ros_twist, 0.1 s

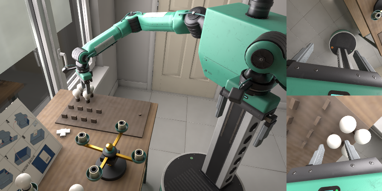R 544 -565 103, 0 0 -100, 5 -100 0, 56. L 411 252 443, 0 0 -100, 0 -100 0, 110. Base. Camera 850 454 840, -45 -66 -60, -84 54 4

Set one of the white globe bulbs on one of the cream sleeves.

right_twist: {linear: {x: -0.005, y: 0.003, z: -0.091}, angular: {x: 0.00, y: 0.00, z: 0.00}}
right_gripper: {position: 0.056}
left_twist: {linear: {x: 0.000, y: 0.000, z: 0.000}, angular: {x: 0.00, y: 0.00, z: 0.00}}
left_gripper: {position: 0.110}
cmd_vel: {linear: {x: 0.000, y: 0.000}, angular: {z: 0.00}}
